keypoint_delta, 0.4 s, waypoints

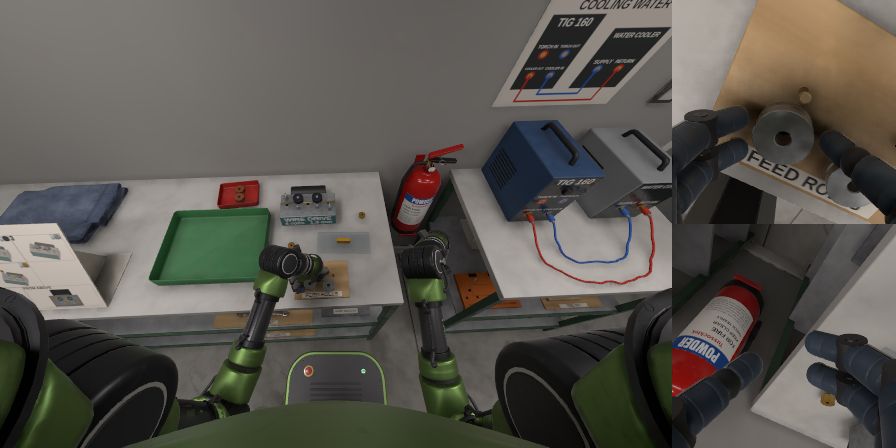R 258 682 359, 5 89 45, -82 29 -49, 27, tips 0 -23 145, 12 22 147, -12 22 146. L -85 781 275, -5 100 -2, 90 5 43, 45, tips 0 32 145, 12 -31 147, -12 -31 146. Base. Head 0 57. Camera 1661, 0 84 54, 100 0 0

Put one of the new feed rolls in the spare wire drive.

R500500500496501497503498502t500500500i500500500m500500500 L500503500495501497506501502t500496501i500505500m500505500 B500500500 E499499
